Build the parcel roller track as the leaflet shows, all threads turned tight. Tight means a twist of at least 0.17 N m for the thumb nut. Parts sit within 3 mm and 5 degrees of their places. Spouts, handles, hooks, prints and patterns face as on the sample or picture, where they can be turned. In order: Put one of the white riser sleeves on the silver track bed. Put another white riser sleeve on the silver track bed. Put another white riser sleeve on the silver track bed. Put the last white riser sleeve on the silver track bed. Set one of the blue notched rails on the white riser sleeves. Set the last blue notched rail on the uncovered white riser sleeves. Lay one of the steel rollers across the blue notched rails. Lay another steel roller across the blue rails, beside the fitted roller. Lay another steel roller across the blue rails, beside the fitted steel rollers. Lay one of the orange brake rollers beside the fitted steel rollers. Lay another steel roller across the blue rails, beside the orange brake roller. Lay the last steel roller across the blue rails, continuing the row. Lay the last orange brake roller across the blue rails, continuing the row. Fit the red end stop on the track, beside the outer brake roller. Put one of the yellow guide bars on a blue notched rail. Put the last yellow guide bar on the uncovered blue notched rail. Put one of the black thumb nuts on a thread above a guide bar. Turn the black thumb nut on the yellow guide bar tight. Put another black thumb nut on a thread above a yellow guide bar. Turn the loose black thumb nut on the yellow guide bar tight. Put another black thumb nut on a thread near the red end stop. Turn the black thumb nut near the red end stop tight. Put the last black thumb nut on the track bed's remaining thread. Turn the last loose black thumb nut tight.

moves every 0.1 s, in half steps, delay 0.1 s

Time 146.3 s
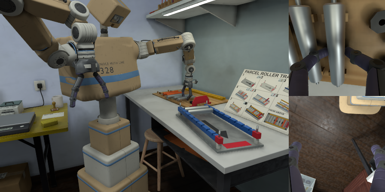C514 R448543427500600500566500575126t500426646i500574647e398457410 L579597623493599514544516412025t500520645i500479646e567491574

L496448498
L496430498
L497416488
L498412474500502500500e479438464
L500424450500504500500e474440452
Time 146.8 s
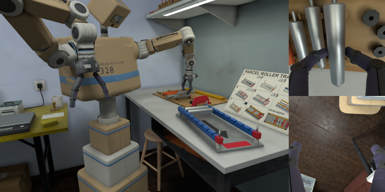C514 R448543427500600500566500575126t500426646i500574647e398457410 L579583621493599514544516412025t500521645i500479646e565481570

L498444432500504500500e475458440
L498466414498504500500e475474428
L499484400498506500500e473484424
L499494394498508500500e469488424
L499494394498508500500e465492427
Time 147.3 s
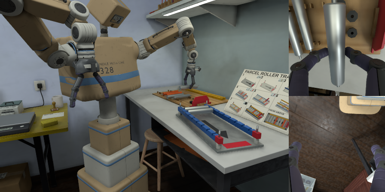C514 R448543427500600500566500575126t500426646i500574647e398456410 L579571602494599514541515410025t500521645i500479646e557471553

L499494396498506500500e464494433
L499496394498506500500e462494437
L501496394498506500500e461496443
L501496396498508500500e461498449
L501496396498508500500e462500455
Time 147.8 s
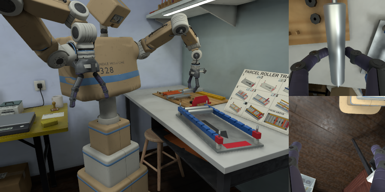C514 R448543427500600500566500575126t500426646i500574647e398457410 L579570572495599513535514407025t500521645i500479646e547469534

L501496396498506498500e464500461
L501496398498506498500
L499496396498506500500
L499498396496506500500
L501498396496508500500
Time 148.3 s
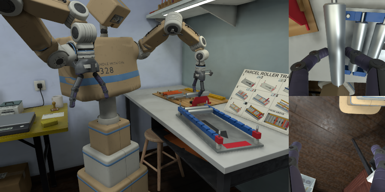C514 R448543427500600500566500575126t500426646i500574647e398457410 L580570544496599513529514405025t500521645i500479646e537469523

L501496398498508500500
L501496400498506498500
L500496410498506498500
L500496428
L500496452496504500500e503520492
